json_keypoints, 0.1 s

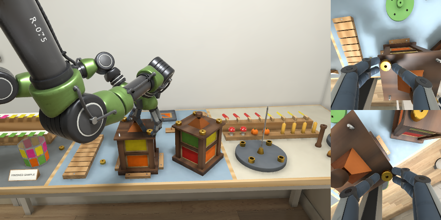R 498 -86 196, 1 -5 -100, 20 -98 6, 27, tips 0 -22 145, 12 22 147, -12 22 147. L 512 73 195, -3 5 -100, 49 -87 -6, 25, tips 0 21 145, 12 -21 146, -12 -21 146. Base. Camera -33 -633 624, 69 60 -42, 64 -77 -4
{"right": {"points": [497.0, -79.7, 315.5, 493.6, -63.5, 194.4, 502.8, -109.0, 197.0], "thumb": [0.0, -22.1, 145.0], "index": [11.5, 21.5, 146.5], "middle": [-11.5, 21.6, 146.7]}, "left": {"points": [516.0, 67.2, 314.4, 522.9, 53.4, 193.2, 500.8, 92.9, 196.0], "thumb": [0.0, 21.3, 144.6], "index": [11.5, -21.4, 146.4], "middle": [-11.5, -21.0, 146.2]}, "base": [0.0, 0.0, 0.000]}

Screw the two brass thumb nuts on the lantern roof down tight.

{"right": {"points": [492.6, -80.8, 314.8, 481.8, -67.7, 193.7, 511.4, -104.5, 196.3], "thumb": [0.0, -22.4, 145.0], "index": [11.5, 22.5, 146.5], "middle": [-11.5, 21.1, 146.6]}, "left": {"points": [520.4, 69.2, 313.7, 534.5, 59.7, 192.5, 495.3, 86.0, 195.2], "thumb": [0.0, 22.8, 145.6], "middle": [-11.5, -21.6, 146.1]}, "base": [0.1, -0.1, 0.000]}
